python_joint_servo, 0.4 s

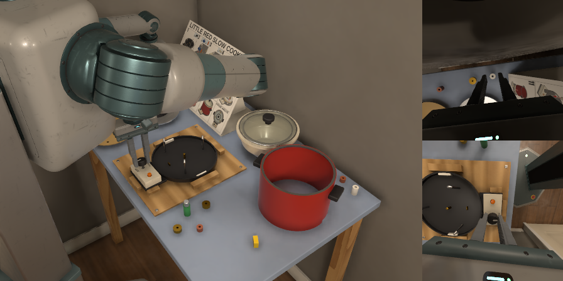R joints 65 1 -114 109 -122 78 52, 340 85 78, 0 -1 -100, -90 44 0, 29. L joints 55 26 -54 42 48 -77 82, 746 415 63, 4 13 -99, 95 -33 0, 33. Torso joints 884. Base. Camera -306 -674 961, 62 46 -64, 58 -81 -2
right.servo_j([1.143, 0.017, -1.985, 1.895, -2.126, 1.356, 0.914])
right.gripper.move(0.029)
left.servo_j([0.959, 0.461, -0.950, 0.738, 0.838, -1.346, 1.433])
left.gripper.move(0.033)
torso.move(0.884)
base.move(0.000, 0.000, 0.000)

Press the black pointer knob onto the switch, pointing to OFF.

right.servo_j([1.135, 0.018, -1.991, 1.885, -2.133, 1.350, 0.910])
right.gripper.move(0.000)
left.servo_j([0.960, 0.459, -0.950, 0.733, 0.838, -1.344, 1.431])
